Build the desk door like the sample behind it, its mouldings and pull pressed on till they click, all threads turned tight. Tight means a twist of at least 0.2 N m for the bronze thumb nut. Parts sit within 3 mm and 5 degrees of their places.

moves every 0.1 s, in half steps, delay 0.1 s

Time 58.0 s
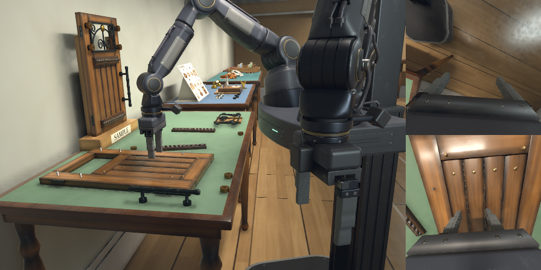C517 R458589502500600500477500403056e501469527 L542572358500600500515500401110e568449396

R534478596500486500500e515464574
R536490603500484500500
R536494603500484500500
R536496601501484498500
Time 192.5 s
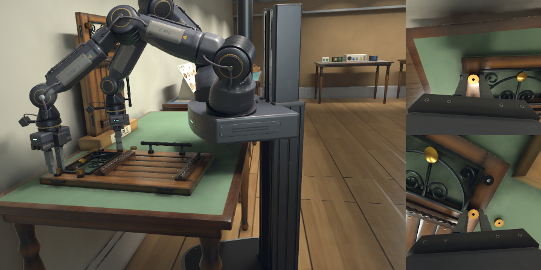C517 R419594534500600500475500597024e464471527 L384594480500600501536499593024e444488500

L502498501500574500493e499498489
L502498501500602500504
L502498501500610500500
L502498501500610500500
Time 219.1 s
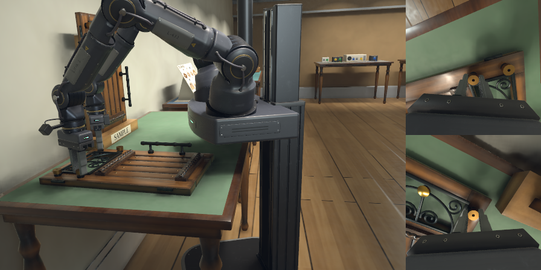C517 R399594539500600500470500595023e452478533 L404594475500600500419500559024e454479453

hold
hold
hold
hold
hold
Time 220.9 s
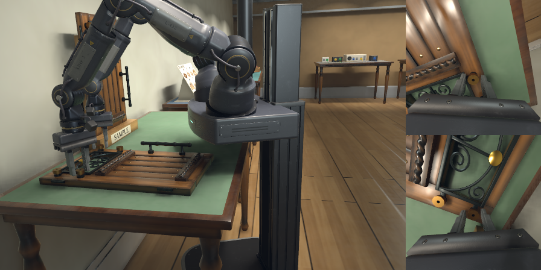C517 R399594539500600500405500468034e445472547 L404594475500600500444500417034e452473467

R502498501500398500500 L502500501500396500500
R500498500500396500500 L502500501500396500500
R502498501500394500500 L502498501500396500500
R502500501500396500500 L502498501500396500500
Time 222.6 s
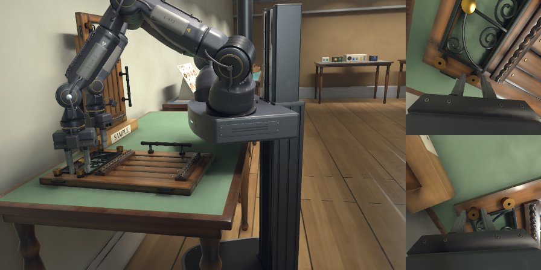C517 R399594539500600500589500454034e435473572 L404594475500600500599500516034e450474494

L502498501500502500493
hold
R502498501500500500493 L502498501500500500493
hold
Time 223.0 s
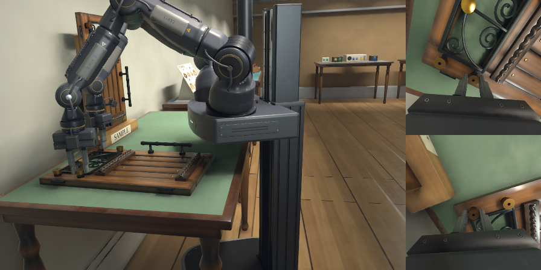C517 R399594539500600500589500454027e435473572 L404594475500600500599500516025e449474494

R502498501500500500493
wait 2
R502498501500508500500 L502498501500508500500
R502498501500544500500 L502498501500544500500
R502498501500584500500 L502498501500582500500
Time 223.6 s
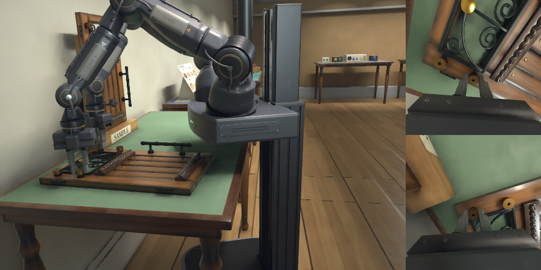C517 R399594539500600500588500452023e435473572 L404594475500600500599500514024e449474493

R502498501500602500500 L502498501500600500500
R502498501500606500500 L502498501500606500500
R502498501500604500500 L502498501500606500500
R502498501500604500500 L500498500500604500500
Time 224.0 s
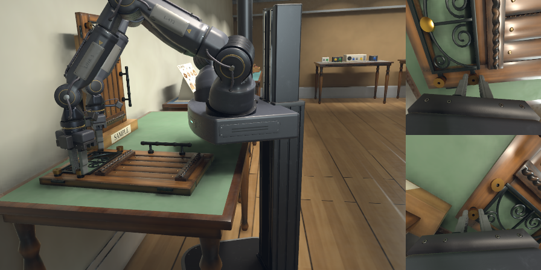C517 R399594539500600500537500407023e438472565 L404594475500600500585500448024e450472486

R502498501500604500500 L500498500500604500500
R502498501500606500500 L500498500500606500500
R502498501500606500500e512502468 L500498500500606500500
R502498501500604500500 L499498502500606500500
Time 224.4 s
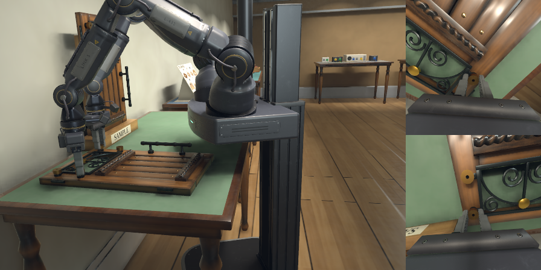C517 R399594539500600500461500408023e441471557 L404594475500600500524500403024e451472477

R502498501500606500500 L499498502500606500500
R502498501500606500500 L499498502502604501500
R502498501500604500500 L499498502502604501500
R502498501500604500500 L501498502500604500500
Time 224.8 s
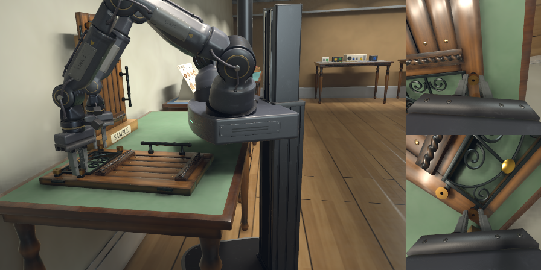C517 R399594539500600500407500463023e444471550 L404594475500600500448500415024e451473468

R502498501500606500500 L501498502500606500500
R502498501500604500500 L501498502502604501500
R502498501500602500500 L501498502502604501500
R500498500500604500500 L501498502500606500500
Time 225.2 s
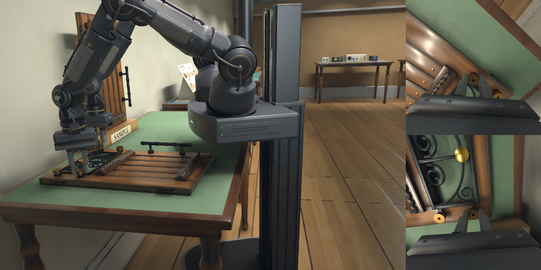C517 R399594539500600500408500539023e448473541 L404594475500600500403500476024e453475460

R500498500500606500500 L501498502500606500500
R500498500500598500500 L501498502500598500500
R500498500500562500500 L501496502500562500500
hold
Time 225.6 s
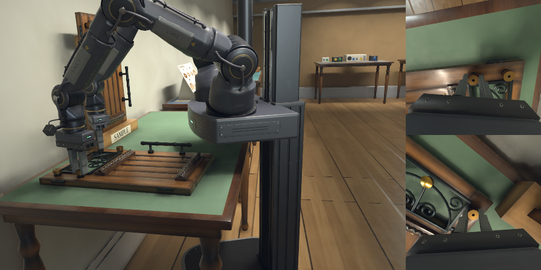C517 R400594539500600500461500592023e452477534 L404594475500600500414500551024e454478453

R500498500500504500500 L501496502500504500500
hold
R500498500500498500500
R500498500500498500511 L501496502500498500510
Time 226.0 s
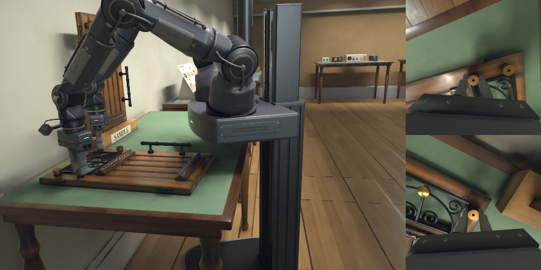C517 R400594539500600500471500596023e452477533 L404594475500600500419500559024e454479452

hold
hold
hold
hold
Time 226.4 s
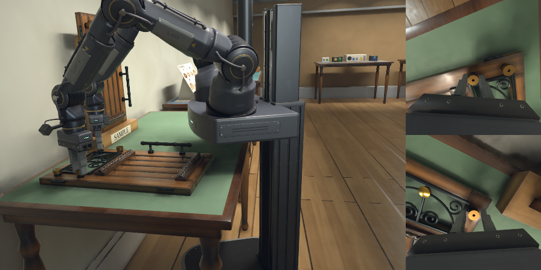C517 R399594538500600500471500596034e452477533 L404594475500600500419500558033e454479452

hold
R503498503500492500500 L504500501500494500500
R503498503500456500500 L504500501500458500500
R501498502500416500500 L502498501500418500500
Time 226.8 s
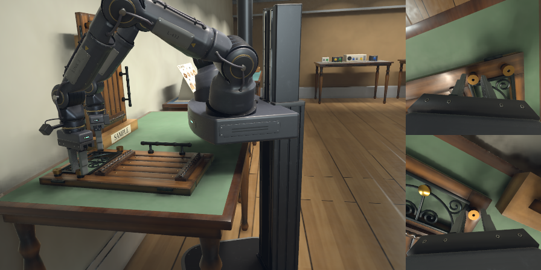C517 R399594539500600500464500593034e452477533 L404594475500600500415500553034e454479453

R501500502500398500500 L501498502500400500500e493486538
R502500501500396500500 L502498501500396500500
R501498502500396500500 L502498501500394500500
R501496502500394500500 L502498501500394500500
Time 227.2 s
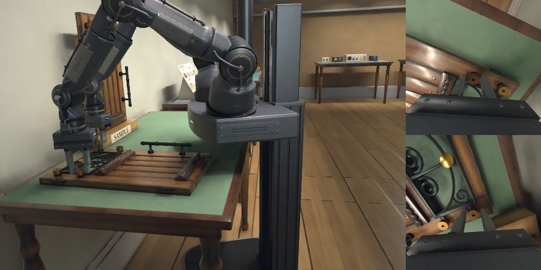C517 R399594539500600500410500544034e449474539 L404594475500600500402500482034e453476459

R502498501498396499500 L502498501500396500500
R502498501498396499500 L502498501500396500500
R502500501500394500500 L502498501500394500500
R502498501500396500500 L501498502500394500500
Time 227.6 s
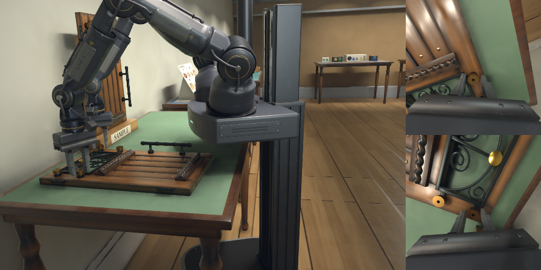C517 R399594539500600500405500468034e445472548 L404594475500600500443500418034e452473467

R502498501500396500500 L501500502500396500500
R501498502500394500500 L502500501500396500500
R501500502500396500500 L502498501500396500500
R502500501500396500500 L502496501500394500500
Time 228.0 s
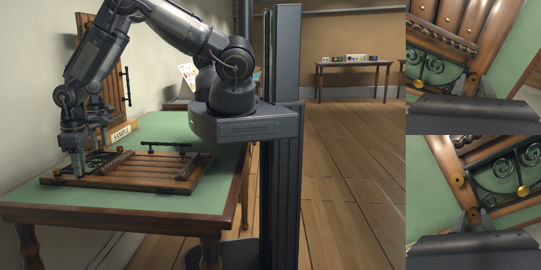C517 R399594539500600500456500410034e442471556 L404594475500600500518500402034e451472475

R502498501500396500500 L502498501500396500500
R502498501500394500500 L502500501500394500500
R502498501500396500500 L502498501500396500500
R502498501500396500500 L502498501500396500500
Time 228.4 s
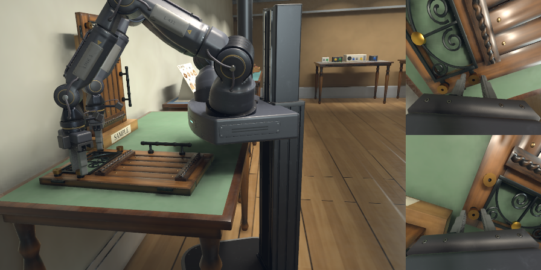C517 R399594539500600500532500405034e438471564 L404594475500600500582500443034e450472484

R502498501500394500500 L502498501500394500500
R502498501500404500500 L502498501500404500500
R502498501500438500500 L502498501500438500500
hold
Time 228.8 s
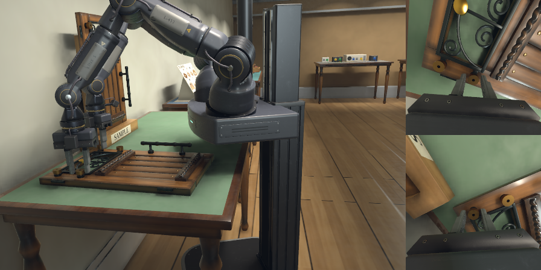C517 R399594539500600500587500450034e435473571 L404594475500600500599500512034e450474492

hold
hold
R500500500500500500493 L502500501500500500493
hold
hold
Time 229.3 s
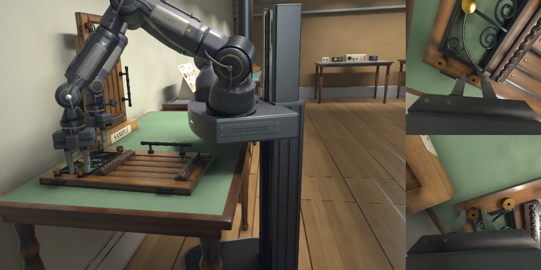C517 R399594539500600500589500454034e435473572 L404594475500600500599500516034e450474493

L502498499500500500493
hold
R502498501500500500493 L502498499499500502493
hold
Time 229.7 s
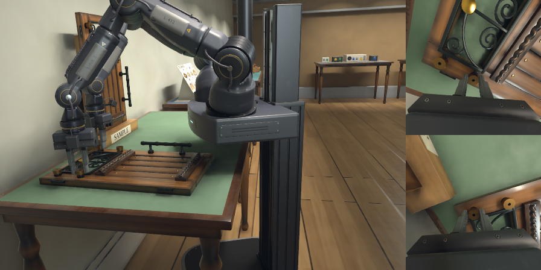C517 R399594539500600500589500454027e435474572 L404594475500600500599500516024e449474493

R502498501500500500493
hold
hold
R502498501500524500500 L502498501500524500500
R502498501500566500500 L502498501500566500500
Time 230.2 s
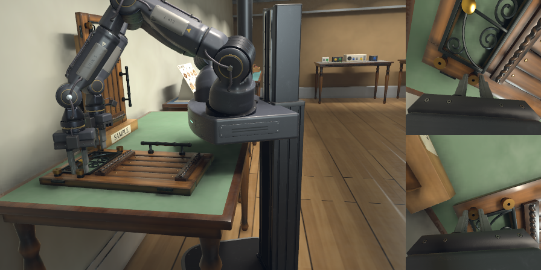C517 R399594539500600500588500452023e435474572 L404594475500600500599500515024e450474493

R502498501500596500500 L502498501500596500500
R502498501500606500500 L502498499500606500500
R502498501500606500500 L500498500500606500500
R502498501502606501500 L500498500500606500500
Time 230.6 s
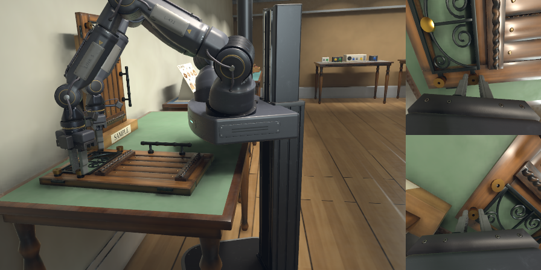C517 R399594539500600500538500407023e437472566 L404594475500600500586500448024e450472486

R502498501502606501500 L500498500500606500500
R502498501500606500500 L500498500500606500500
R502498501500606500500 L500498500500606500500
R502498501502604501500 L500498500500606500500
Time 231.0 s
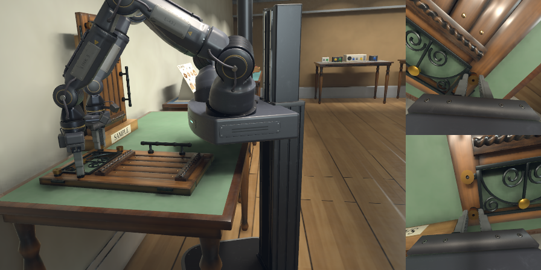C517 R399594539500600500461500408023e440471558 L404594475500600500524500403024e451472478

R502498501500606500500 L499498502500606500500
R502498501500606500500 L499498502500606500500
R502498501502606501500 L499498502502606501500
R502498501500604500500 L499498502502604501500
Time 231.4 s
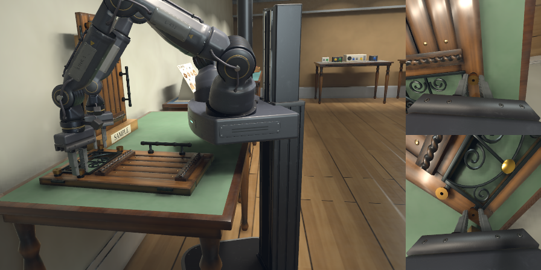C517 R399594539500600500407500462023e444471550 L404594475501600500448500414024e451473469

R502498501500606500500 L499498502502606501500
R502498501502604501500 L501498502500606500500e502510471
R502498501500606500500 L501498504500606500500
R502498501500606500500 L501498504502606501500
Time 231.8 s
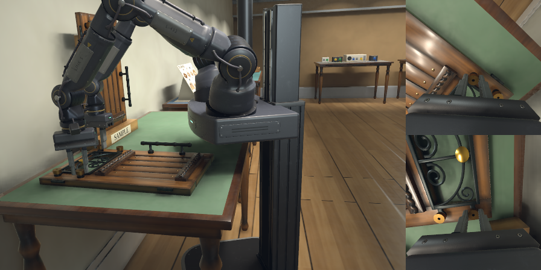C517 R399594539500600500408500539023e448473542 L404594474500600499403500477024e452475462

R502498501500604500500 L501498504502604501500
R502498501500604500500 L501498502500604500500
R502496501500582500500 L501496502500582500500
R502496501500540500500 L501496502500540500500
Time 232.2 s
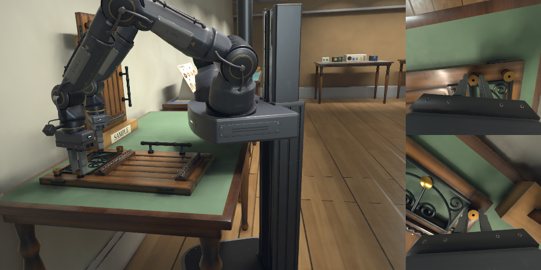C517 R399594539500600500461500592023e452477534 L404594475500600500414500550024e453478455

hold
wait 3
L503496505
hold
L503494505
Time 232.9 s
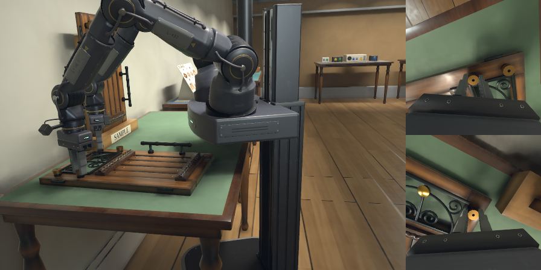C517 R399594539500600500470500595023e453478532 L404594475500600499419500558024e454478453

hold
hold
R502496501500500500511 L503494505502500501510
hold
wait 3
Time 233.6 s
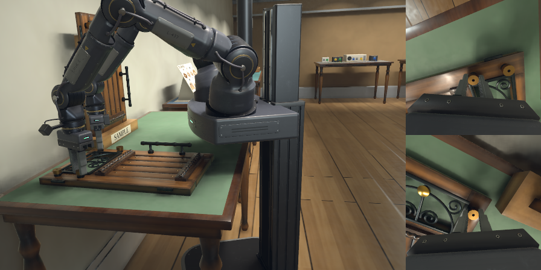C517 R399594539500600500470500595024e453478532 L404594475500600500419500558024e454478453

R501500502
R501500502501476498500 L502500501500478500500
R501500502501434498500 L502500501500436500500
R501500502500406500500 L502498501500404500500
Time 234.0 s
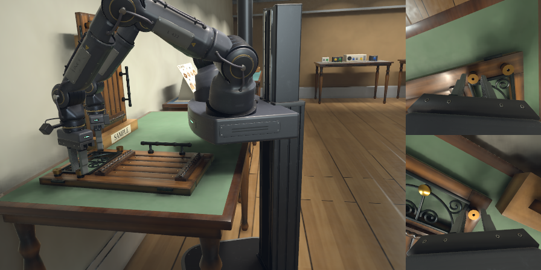C517 R399594539500600500464500593034e452477533 L404594475500600500415500553034e454478453

R501498502498396501500 L501498502500394500500
R502498501498396499500 L502498501500396500500
R501498502500394500500 L502498501500394500500
R501498502500396500500 L502498501501396498500
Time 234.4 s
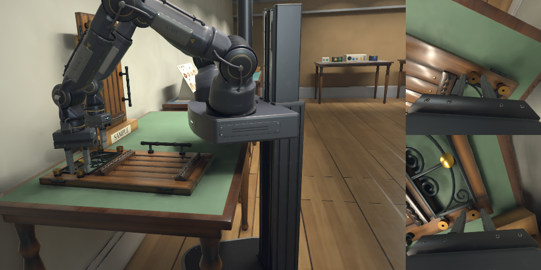C517 R399594539500600500410500544034e448474540 L404594475500600500402500482034e453475460

R502498501500396500500 L501498502501396498500
R502498501500394500500 L501498502498394499500
R502500501500396500500 L502498501498396499500
R501498502498396499500 L502498501500396500500
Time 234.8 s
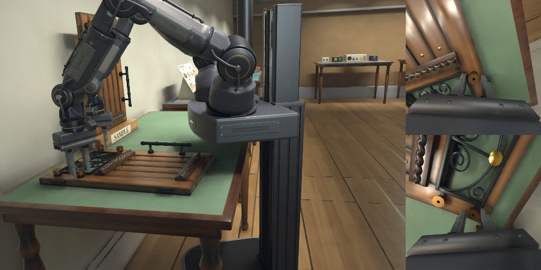C517 R399594539500600501405500468034e445472548 L404594475500600500443500418034e452473468

R502498501498394499500 L502498501500394500500
R502498501500394500500 L502498501500394500500
R502498501500394500500 L502498501500394500500
R502498501500394500500 L502500501500394500500
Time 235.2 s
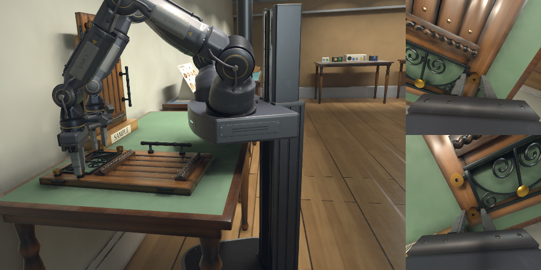C517 R399594539500600500455500411034e441471556 L404594475500600500517500402034e451472476

R502498501500396500500 L502500501500396500500
R502500501500398500500 L502498501498398499500
R502500501500396500500 L502498501498396499500
R502498501500394500500 L501498502499394502500
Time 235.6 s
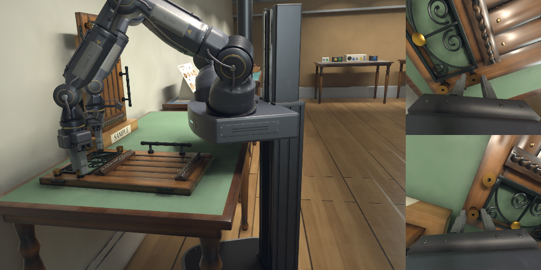C517 R399594539500600500531500405034e438471564 L404594475500600500582500443034e450472484

R502498501500394500500 L502498501499394502500
R502498501500420500500 L502498501500420500500
R502498501500460500500e489512524 L502498501500458500500
R502498501500490500500
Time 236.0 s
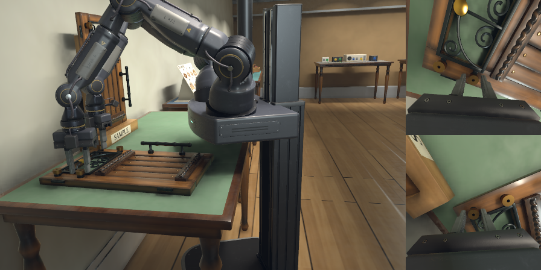C517 R399594539500600500587500450034e435473571 L404594475500600500599500512034e450473493

hold
hold
hold
L502500499
L502502499
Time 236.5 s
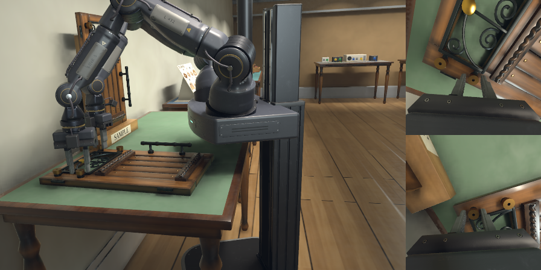C517 R399594539500600500589500454034e435474573 L404593475500600500599500516034e450473493

hold
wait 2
R502498501500500500493 L502498499500500500493
hold
hold
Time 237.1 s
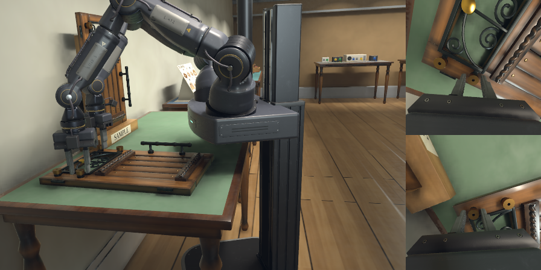C517 R399594539500600500589500454034e435474573 L404594475500600500599500516034e450474493

hold
L502498501500500500493
R502500501500500500493
hold
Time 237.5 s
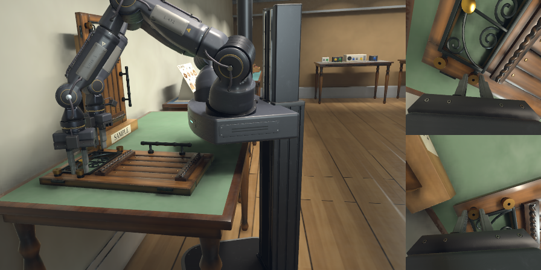C517 R399594539500600500589500454024e435474573 L404594475500600500599500516024e450474493

R502500501500500500493
L502498501500500500493
L502498501500500500504
R502500501500524500500 L502498501500524500500
R502500501500566500500 L502498501500566500500
R502500501500594500500 L502498501500596500500
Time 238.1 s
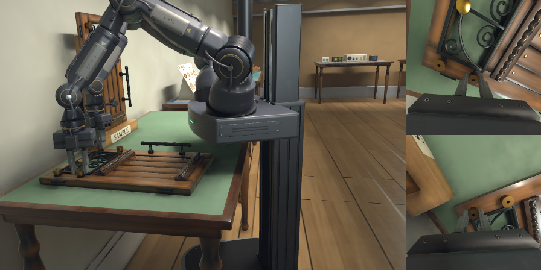C517 R399594539500600500582500442023e435474573 L404594475500600500600500503024e450473492

R502500501500604500500 L502498501500604500500
R502500501500606500500 L502498501500606500500
R502500501500604500500 L502498501501604498500
R502500501502604501500 L502498501501604498500
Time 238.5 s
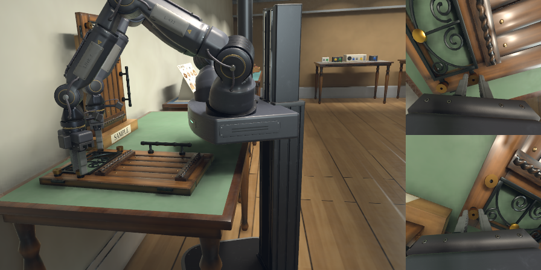C517 R399594539500600500519500402023e437472565 L404594475500600500574500432024e450472484

R502500501502606501500 L502498501500606500500
R502500501500606500500 L502498501502606501500
R502500501500606500500 L501498502502604501500e502506467
R502498501502604501500 L501498502500604500500
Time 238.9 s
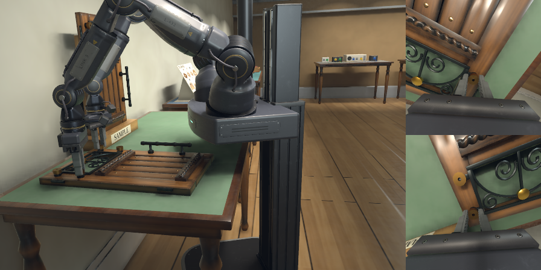C517 R399594539500600500443500418023e441471557 L404594475500600500504500400024e451472475

R502498501502602501500 L501498502500604500500
R502498501500604500500 L501498502500604500500
R502498501500606500500 L501498502500606500500
R502498501500606500500 L501498502502606501500
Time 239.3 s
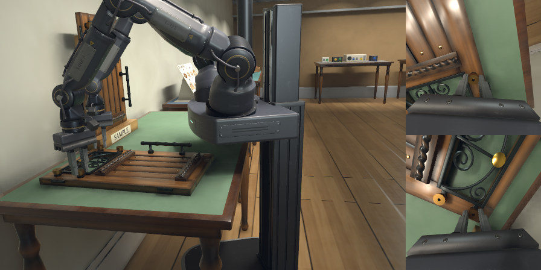C517 R399594539500600500402500481023e445471549 L404594475500600499433500426024e452473468

R502498501500606500500 L501498502502606501500
R502498501502604501500 L501498502500604500500
R502498501502604499500 L501498502500604500500
R502498501500604500500 L501498502500604500500
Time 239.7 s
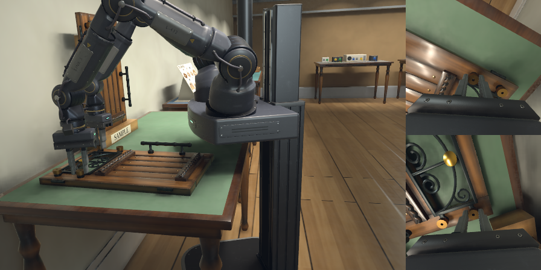C517 R399594539500600500418500557023e449474541 L404594475500600499400500497024e453475460

R502498501500602500500 L501498502500604500500
R502498501500582500500 L501498502500582500500
R502498501500540500500 L501498502502538501500
hold
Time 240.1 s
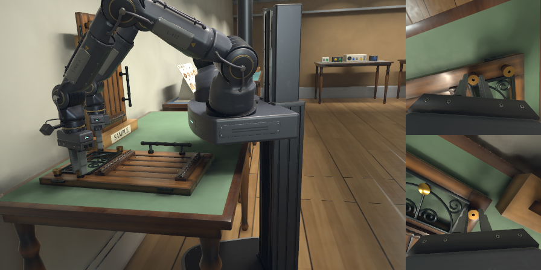C517 R399594539500600500469500595023e452477534 L404594475500600500418500557024e454478453

L501498502500500500500
L501498502500500500500
hold
R502498501500500500511 L501498502500500500510
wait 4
